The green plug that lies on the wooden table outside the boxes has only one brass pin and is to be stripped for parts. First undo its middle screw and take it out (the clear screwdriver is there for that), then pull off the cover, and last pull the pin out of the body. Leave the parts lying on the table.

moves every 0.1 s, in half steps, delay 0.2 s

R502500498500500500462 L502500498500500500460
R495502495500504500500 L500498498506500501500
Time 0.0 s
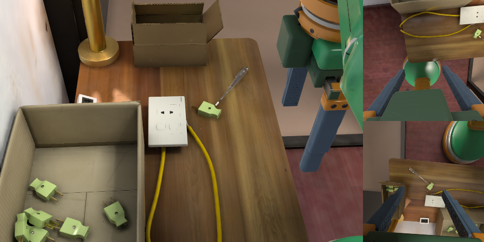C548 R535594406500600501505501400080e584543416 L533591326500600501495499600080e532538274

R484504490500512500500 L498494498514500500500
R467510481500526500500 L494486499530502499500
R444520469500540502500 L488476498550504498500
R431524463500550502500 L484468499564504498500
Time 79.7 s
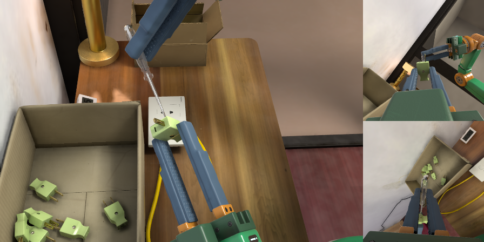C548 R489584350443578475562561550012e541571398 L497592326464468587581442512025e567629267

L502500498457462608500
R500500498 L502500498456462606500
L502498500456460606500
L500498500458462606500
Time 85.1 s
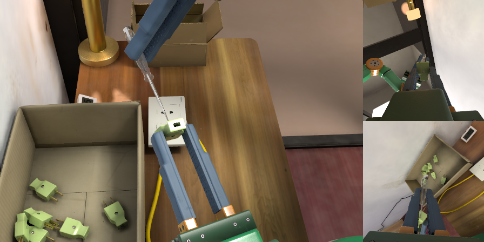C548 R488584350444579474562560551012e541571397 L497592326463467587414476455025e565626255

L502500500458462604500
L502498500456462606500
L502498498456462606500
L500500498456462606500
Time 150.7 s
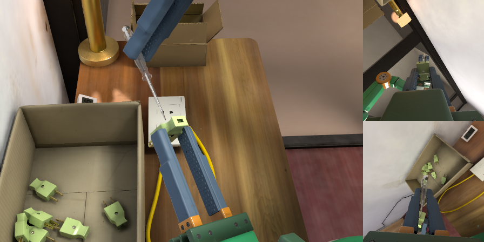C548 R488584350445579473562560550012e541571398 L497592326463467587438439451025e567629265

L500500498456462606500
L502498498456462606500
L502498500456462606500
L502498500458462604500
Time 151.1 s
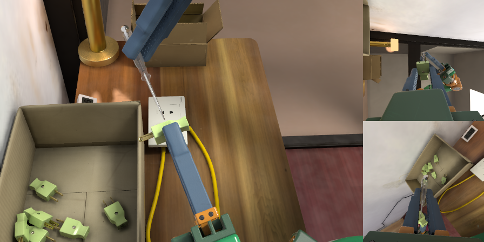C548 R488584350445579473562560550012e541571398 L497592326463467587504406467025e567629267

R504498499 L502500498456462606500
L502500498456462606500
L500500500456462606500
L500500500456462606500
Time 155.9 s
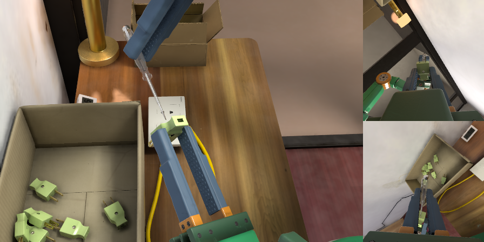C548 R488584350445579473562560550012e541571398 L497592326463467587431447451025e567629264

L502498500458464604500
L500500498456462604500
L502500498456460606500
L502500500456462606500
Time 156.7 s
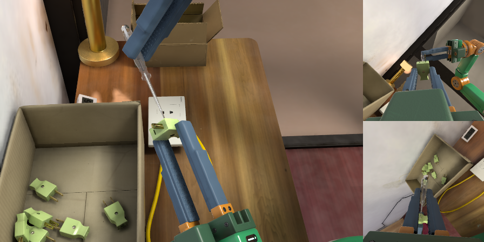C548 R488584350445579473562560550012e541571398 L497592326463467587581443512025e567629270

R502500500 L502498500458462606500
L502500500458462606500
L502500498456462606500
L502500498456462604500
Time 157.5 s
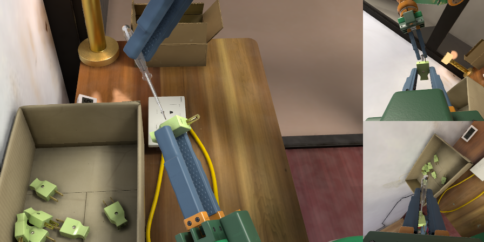C548 R488584350445579473562560550012e541571398 L497592326463468587538580546025e567629273

L502500498492492524500
hold
L502500500500500502500
hold
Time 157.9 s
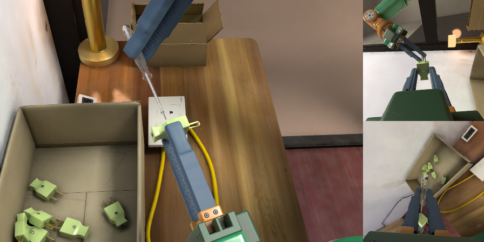C548 R488584350445579473562560550012e541571398 L497592326463468587489595530025e567629274

L502498500500500500500
hold
L502500498
R502500498
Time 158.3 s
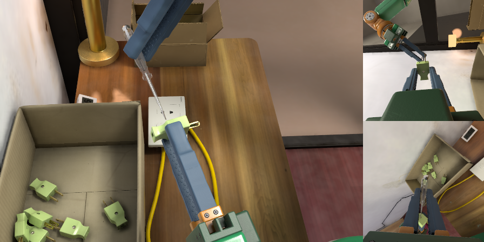C548 R488584350445579473562560550012e541571398 L497592326463468587488595530025e567629274

R505502493
R508502487 L500500500503502493500
R506502489 L502498500517516457500
L502498498533530418500
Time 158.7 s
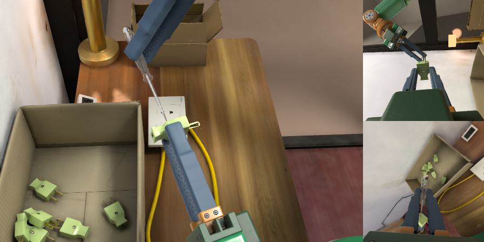C548 R489584349445579473562561550012e541571398 L497592326463468587489595530025e567629274

L502498500542536398500
R502500498 L502500500544538394500e498500502
L502500500542538396500
L500498500544538394500
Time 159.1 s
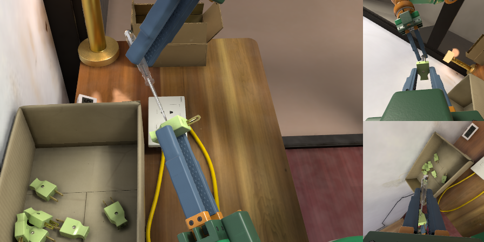C548 R489584348445579473562560550012e541571397 L497592326463468587549573548025e567629273

L502498500544538394500
L502498500544538394500
L502500500544538396500
R502500498 L500500500542538396500
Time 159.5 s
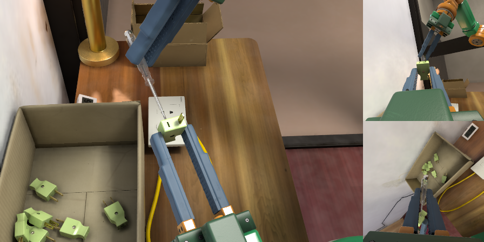C548 R489584348445579473562560550012e541571397 L497592326463467587592498538025e567630272

L500500502542538396500
L502498502544538394500
R502500498 L502498500544538394500
L502498500544538396500
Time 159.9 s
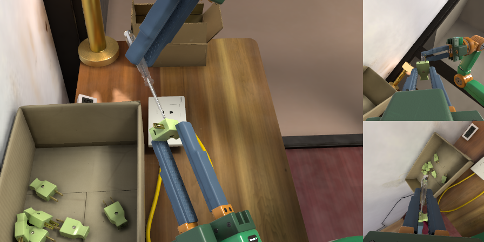C548 R489584348445579473562560550012e541571397 L497592326463467587567425500025e567629270

L502500500544538396500
R502500498 L502500500544538396500
L502498502544540394500
L500498502544538394500
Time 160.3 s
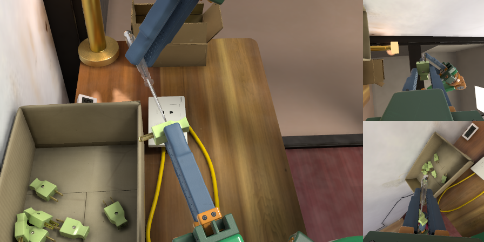C548 R489585348445579473562560550012e541571397 L497592326463467587491408462025e567629268

L502498502544538394500
R504500497 L502500500544538396500
L502500500544538396500
L500500500539536403500
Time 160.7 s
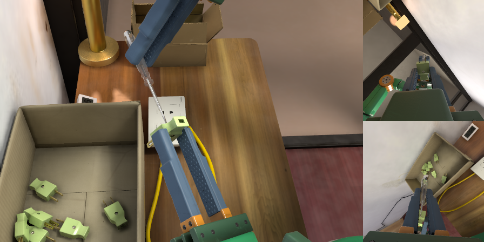C548 R489585348445579473562560550012e541571397 L497592326463467587422459452025e567629264

R500498502 L500498502524524437500
R499496506 L500498502507506483500
R497496509 L502498500484484539500
R499496506 L502500498467470584500
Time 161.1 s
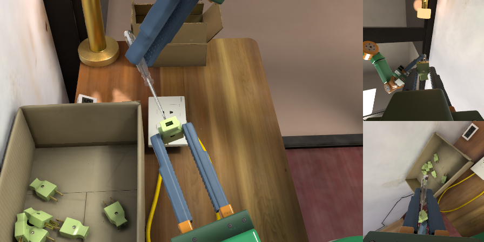C548 R489584349445579473562560550012e541571397 L497592326463468587407518468025e566628261

L502500498458464604500
R500498500 L502500500458462604500
L502498500458462604500
L502498500456462606500
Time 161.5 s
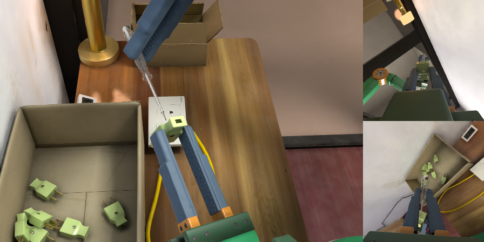C548 R488584350445579473562560550012e541571398 L497592326463467587431448451025e567629265

L500500498456462606500
L502500500456462606500
L502500498456462606500
L502498500456462606500
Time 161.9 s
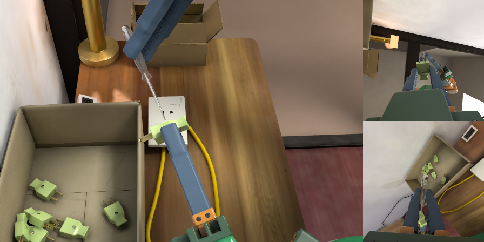C548 R488584350445579473562560550012e541571398 L497592326463467587494408462025e567629267

L500498498456462604500
L502500500456462606500
L502500500456462606500
R502498500 L502500498456462606500
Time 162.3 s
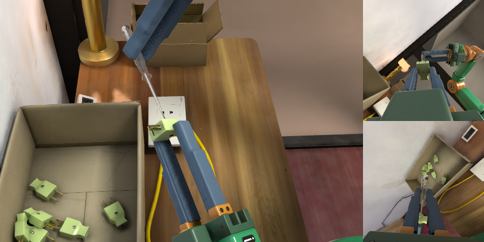C548 R488584350445579473562560550012e541571398 L497592326463468587568427502025e567629270

L502498498456462606500
L502498500458462606500
L502500500458462606500
L502500498456462606500
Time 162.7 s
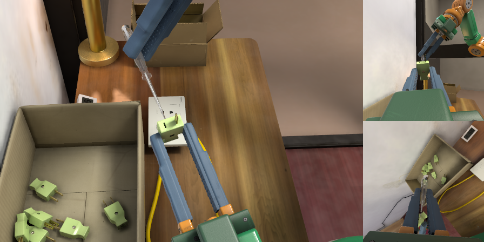C548 R488584350445579473562560550012e541571398 L497592326463468587592502539025e567629271

L500500498456462606500
L500500500458462606500
L502500500458462606500
R504500499 L502500498459464600500
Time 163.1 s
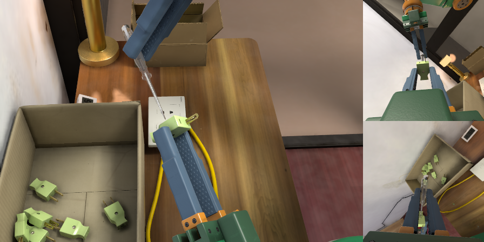C548 R488584350445579473562560550012e541571398 L497592326463468587547575547025e567629273

L502498498474476563500
L502498500492492524500
hold
L502500498500500500500
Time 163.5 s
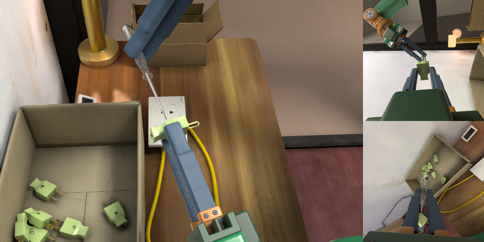C548 R488584350445579473562560550012e541571398 L497592326463468587489595530025e567629274

L502500498
hold
R502500498
R503502491
R506502487 L502500500503502493500
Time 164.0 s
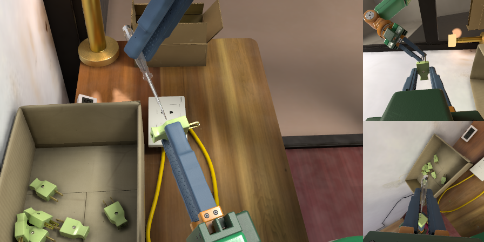C548 R488584350445579473562560550012e541571398 L497592326463468587489595530025e567629274

R506502489 L502500500518516459500
L502498500533530418500
L502498500542536398500e498500500
L502498500544538394500
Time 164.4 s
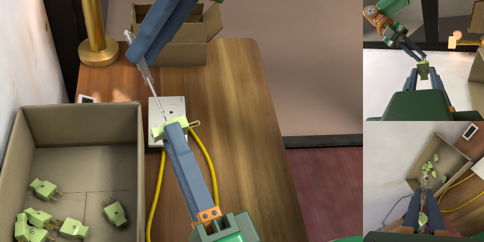C548 R489584348445579473562561550012e541571397 L497592326463468587502593536025e567629274

L500500500544538394500
L500500500542538396500
L502498500544538396500
L502498500544538396500
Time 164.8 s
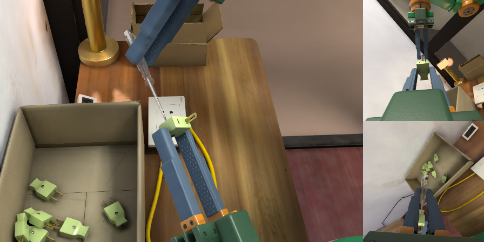C548 R489584348445579473562560550012e541571397 L497592326463468587573548549025e567630273

L502498500544538394500
R501500496 L500500500544538394500
L502500500544540394500
R502500498 L502498502544540394500
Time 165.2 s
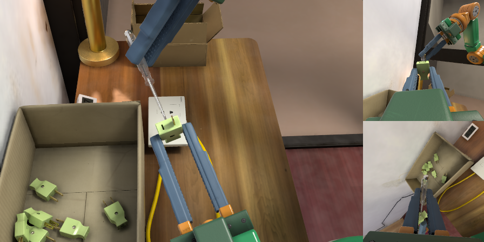C548 R489584348445579473562560550012e541571397 L497592326463467587591468526025e567630271

L502498502542538394500
R502500498 L502498502544538394500
L500498500544538396500
L500500500544538396500e497498496
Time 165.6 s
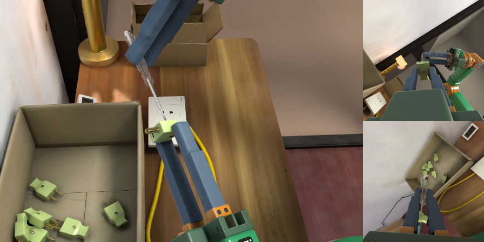C548 R489584348445579473562560550012e541571397 L497592326463468587541410484025e567629268

L502500502544538394500
L502498502544538394500
R504500497 L502498500544538394500
L500498500544538396500
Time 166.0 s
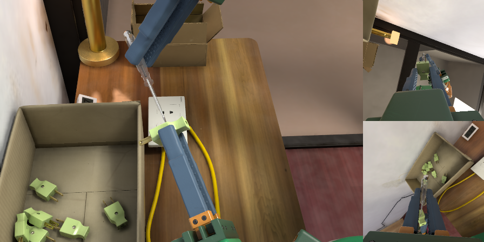C548 R489585348445579473562560550012e541571397 L497592326463467587462420454025e567629267

L500500502544538396500
R502500500 L502500502541536402500
R500498502 L502500502524522437500
R499496506 L500498500505506483500
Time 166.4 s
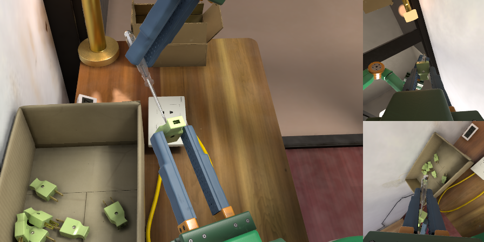C548 R489585348445579473562560550012e541571397 L497592326463467587408499460025e567628262

R497496509 L500498500484486539500
R499496506 L502498500467470582500
L502500498460464602500
R500498500 L502500498456464606500
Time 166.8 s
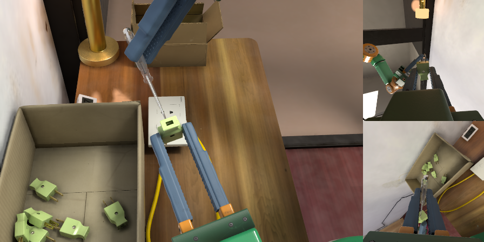C548 R488584350445579473562560550012e541571398 L497592326463468587409496460025e567629263

L502500500456462606500
L502498500456462606500
L502498500458464606500
L500500498456462606500
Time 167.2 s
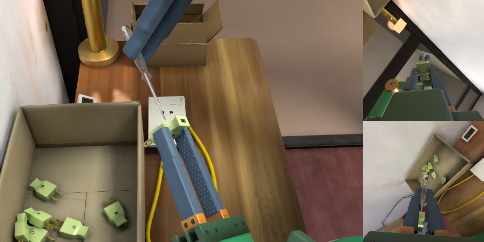C548 R488584350445579473562560550012e541571398 L497592326463468587446431451025e567629266

L502500498456462606500
R502498498 L502498500456462606500
L502500500456462606500
L502500500458462606500
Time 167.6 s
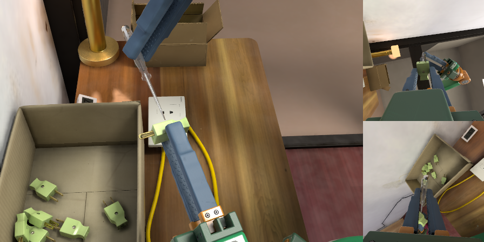C548 R488584350445579473562560550012e541571398 L497592326463468587525406476025e567629269

L502500498458462606500
L500500498456462606500
R504498499 L500500498456460606500
L502498500456462606500
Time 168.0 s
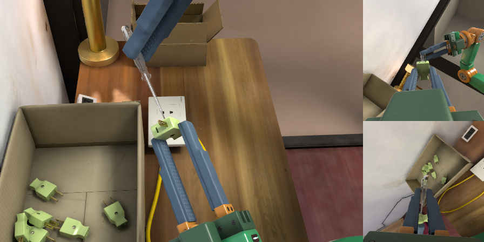C548 R488584350445579473562560550012e541571398 L497592326464467587586451517025e567629271

L502498500456462606500
L502500498458462604500
L502500498458462606500
L502500500456462606500
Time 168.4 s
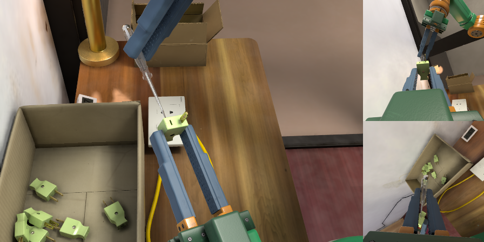C548 R488584350445579473562560550012e541571398 L497592326464468588583533546025e567629272

R502500500 L502500500456462606500
L502500500459464600500
L502498500476478565500
L502498498492492524500
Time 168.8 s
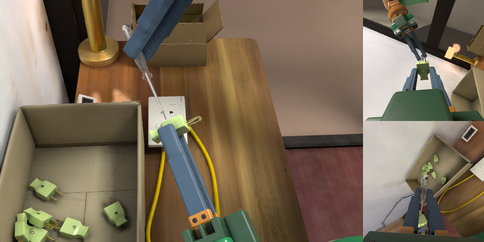C548 R488584350445579473562560550012e541571398 L497592326463468587519590540025e567629273

R502500498
hold
hold
R505502493
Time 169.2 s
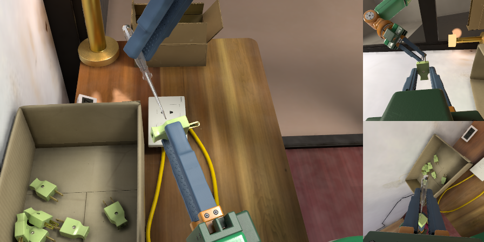C548 R488584350445579473562560550012e541571398 L497592326463468587489595530025e567629274

R506504489 L502500500503502493500
R506502489 L502500500518516459500
L502498500533530418500
L502498500542536398500e498500500
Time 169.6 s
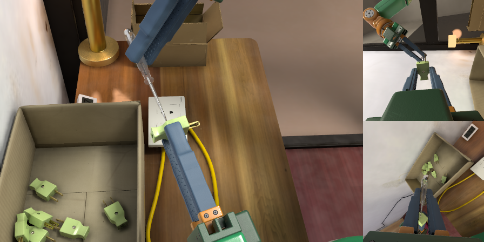C548 R489584348445579473562560550012e541571397 L497592326463468587495594533025e567629274

L500498500544538394500
R502500498 L500500500544538394500
L502500500544538394500
L502500500544538396500
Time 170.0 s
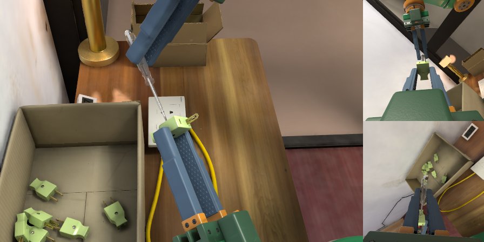C548 R489584348445579473562561550012e541571397 L497592326463468587566557549025e567630273

L502498500542538396500
L502498500542538396500
R502500498 L502498500544538394500
L500500502544538394500
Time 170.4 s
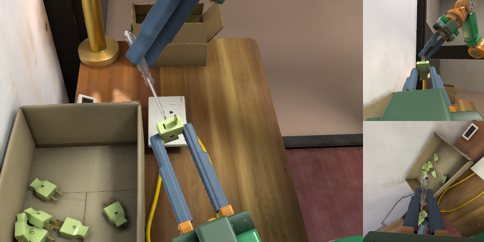C548 R489584348445579473562560550012e541571397 L497592326463468587591468526025e567630271

L500500502544540394500
L502498500544538396500
R501500496 L502498500544538396500
R502500498 L502498500544538396500e497498496
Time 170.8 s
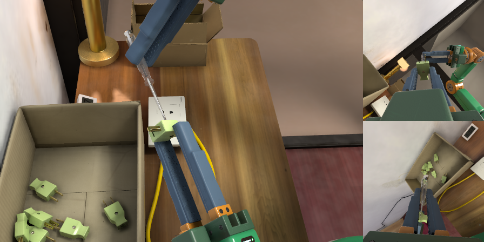C548 R489584348445579473562560550012e541571397 L497592326463468587550414489025e567630269

L500500502544538394500
L500500502542538394500
L502500500544538396500
L502498500544538394500
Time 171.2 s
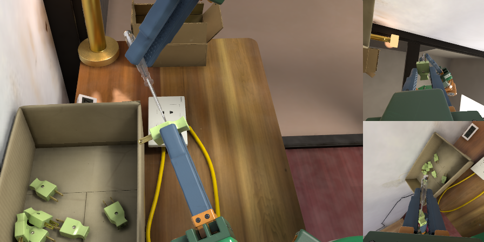C548 R489585348445579473562560550012e541571397 L497592326463468587461420454025e567629267

L502498502544538394500
R504500497 L502498502544538396500
R504500499 L502500502541536402500
R500498502 L500500500526524437500
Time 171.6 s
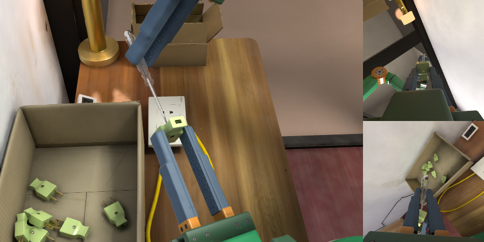C548 R489585348445579473562560550012e541571397 L497592326463468587413479455025e567629264

R497496507 L500498500507506483500
R497496509 L502498500484486539500
R499496506 L502500500467470582500
L502500500460464602500
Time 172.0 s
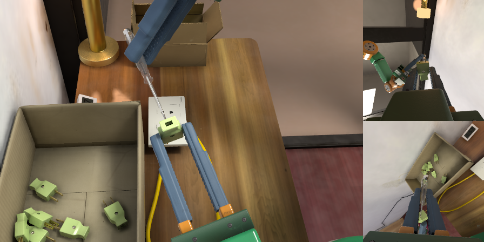C548 R488584349445579472562560550012e541571397 L497592326463467587407513465025e566628262

L502500498456462604500
L502498498456462606500
L500498498456462606500
L502498500458464604500
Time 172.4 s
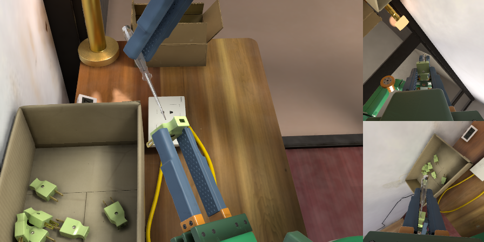C548 R488584350445579473562560550012e541571398 L497592326463468587438439451025e567629265

L502500500458462604500
L502500500456462606500
L500500498456462606500
R500498498 L502500500456462606500
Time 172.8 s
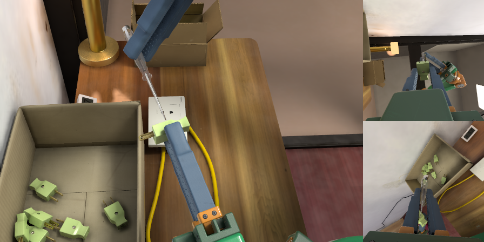C548 R488584350445579473562560550012e541571398 L497592326463467587525406475025e567629269

L502498500456462606500
L502498498456462606500
R504498499 L502500498456462606500
L502500500458462604500
